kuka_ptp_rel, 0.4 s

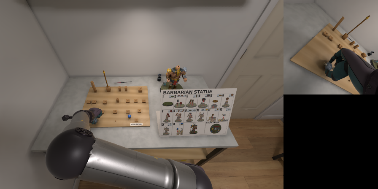R joints -80 59 -35 86 -9 23 73, 453 444 32, 0 0 -100, 100 -1 0, 14, tips 15 26 124, 16 66 125, 7 44 72, -10 40 63, -21 39 57. Torso joints 716. Base. Camera 20 154 759, 66 -2 -75, -3 -100 0

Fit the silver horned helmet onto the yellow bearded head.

PTP_REL {A1 0.04, A2 -3.06, A3 -0.17, A4 0.67, A5 -0.45, A6 1.73, A7 -1.45}
GRIP(0.2)
SET_middle({middle_x 0.1, middle_y 0.2, middle_z -4.5})
SET_ring({ring_x 0.1, ring_y 0.0, ring_z -4.3})
SET_little({little_x 0.1, little_y 0.6, little_z -2.6})
